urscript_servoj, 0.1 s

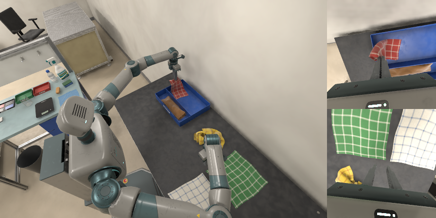R joints 78 36 -85 104 80 -90 -32, 593 -163 111, 0 0 -100, -98 -18 0, 38. L joints 86 52 -87 49 88 -88 8, 700 604 152, 0 0 -100, 17 -98 0, 2. Torso joints 751. Base. Camera 320 -497 1150, 12 63 -77, 93 -35 -13
servoj([1.3675, 0.6216, -1.4849, 1.8104, 1.4004, -1.5784, -0.5668]) # right
rq_move(179) # right
servoj([1.4950, 0.9036, -1.5124, 0.8618, 1.5361, -1.5367, 0.1320]) # left
rq_move(250) # left
set_torso([0.751])
set_base([0.000, 0.000, 0.0000])

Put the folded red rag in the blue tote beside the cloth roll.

servoj([1.4687, 0.9057, -1.5083, 0.8277, 1.5344, -1.5106, 0.0955]) # left
rq_move(255) # left
set_base([0.000, 0.000, -0.0003])
